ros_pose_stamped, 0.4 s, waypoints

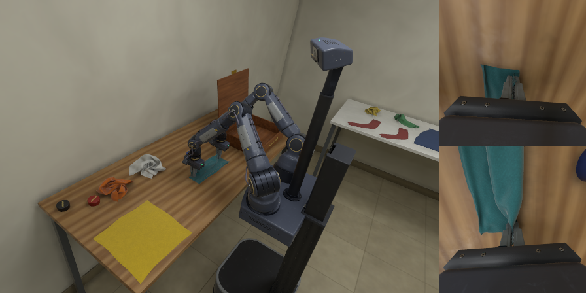R 509 -148 17, 0 0 -100, 100 0 0, 4. L 511 102 18, 0 0 -100, 100 -1 0, 3. Base. Camera -204 1045 1006, 43 -72 -55, -82 -57 11
right_pose: {position: {x: 0.5091, y: -0.1482, z: 0.0174}, orientation: {x: -0.709, y: -0.706, z: 0.000, w: 0.001}}
right_gripper: {position: 0.0038}
left_pose: {position: {x: 0.5108, y: 0.1021, z: 0.0179}, orientation: {x: 0.710, y: 0.704, z: 0.001, w: 0.000}}
left_gripper: {position: 0.0034}
base: {forward: 0.0000, left: 0.0000, turn_left: 0.000}

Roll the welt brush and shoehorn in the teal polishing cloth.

right_pose: {position: {x: 0.5092, y: -0.1483, z: 0.0174}, orientation: {x: -0.708, y: -0.706, z: 0.000, w: 0.000}}
right_gripper: {position: 0.0278}
left_pose: {position: {x: 0.5109, y: 0.1022, z: 0.0178}, orientation: {x: 0.709, y: 0.705, z: 0.001, w: 0.001}}
left_gripper: {position: 0.0284}
base: {forward: -0.0001, left: -0.0001, turn_left: 0.000}
